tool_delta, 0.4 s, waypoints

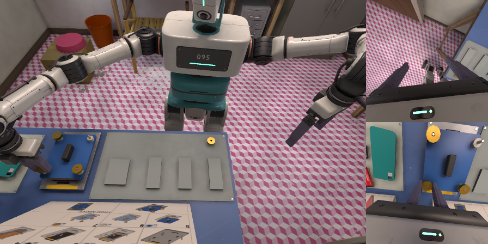R -481 673 290, 0 100 0, 100 0 -4, 33. L 416 527 357, 0 100 0, -87 0 -49, 128. Base. Camera 743, 2 80 60, 100 -3 0

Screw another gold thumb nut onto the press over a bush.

R500500500500500496515 L500500500
